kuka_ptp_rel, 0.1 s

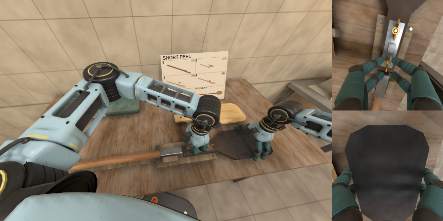R joints 105 58 -120 104 -86 71 18, 468 -279 861, 0 0 -100, -91 -42 0, 112, tips 19 -78 124, 19 77 125, -19 77 125, -19 -78 124. L joints 94 15 -96 110 -89 84 -48, 348 -25 910, 0 0 -100, -79 -61 0, 15, tips 19 15 131, 19 -15 131, -19 -15 131, -19 15 131. Torso joints 661. Base. Head 17 49. Camera 128 22 1358, 63 20 -75, 30 -96 0

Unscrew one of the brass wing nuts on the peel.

R: SET_middle({middle_x 0.0, middle_y 1.1, middle_z -0.1})
L: PTP_REL {A1 -0.52, A2 -0.11, A3 -0.85, A4 -0.12, A5 -0.81, A6 -0.74, A7 1.27}
L: GRIP(6.6)
